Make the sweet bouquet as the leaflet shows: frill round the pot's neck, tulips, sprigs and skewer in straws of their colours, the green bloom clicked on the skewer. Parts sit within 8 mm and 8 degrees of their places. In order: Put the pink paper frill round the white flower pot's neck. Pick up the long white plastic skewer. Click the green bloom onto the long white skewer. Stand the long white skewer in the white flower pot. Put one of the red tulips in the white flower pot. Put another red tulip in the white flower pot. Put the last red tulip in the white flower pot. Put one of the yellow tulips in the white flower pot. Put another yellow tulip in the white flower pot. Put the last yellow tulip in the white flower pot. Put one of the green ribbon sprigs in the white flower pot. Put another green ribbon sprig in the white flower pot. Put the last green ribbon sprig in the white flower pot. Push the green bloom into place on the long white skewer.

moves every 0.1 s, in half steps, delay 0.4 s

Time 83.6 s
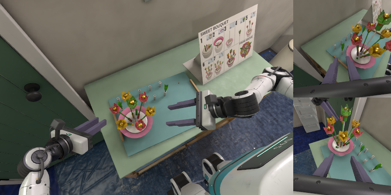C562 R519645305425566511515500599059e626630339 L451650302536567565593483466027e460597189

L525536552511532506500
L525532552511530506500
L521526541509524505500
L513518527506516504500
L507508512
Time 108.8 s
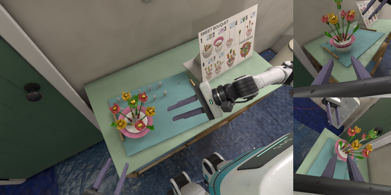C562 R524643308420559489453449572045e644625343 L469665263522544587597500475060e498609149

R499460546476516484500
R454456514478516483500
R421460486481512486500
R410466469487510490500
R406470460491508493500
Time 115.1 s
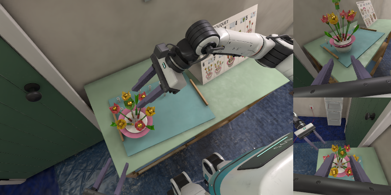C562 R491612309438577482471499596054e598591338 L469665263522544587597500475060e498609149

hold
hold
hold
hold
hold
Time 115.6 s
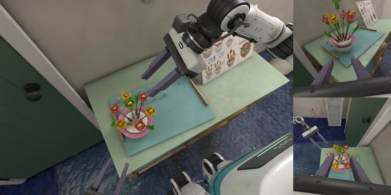C562 R498599311438577482471499596054e603584341 L469665263522544587597500475060e498609149

hold
hold
hold
hold
hold
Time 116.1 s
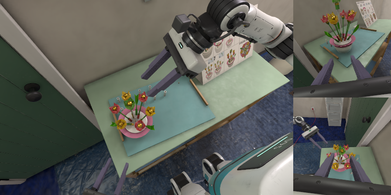C562 R498599311439577482471499596054e603584341 L469665263522544587597500475060e498609149

hold
hold
hold
hold
hold
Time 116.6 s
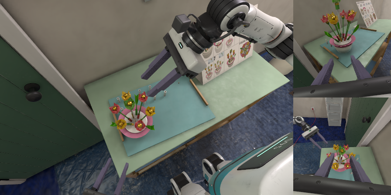C562 R498599311439577482471499596054e603584341 L469665263522544587597500475060e498609149

done
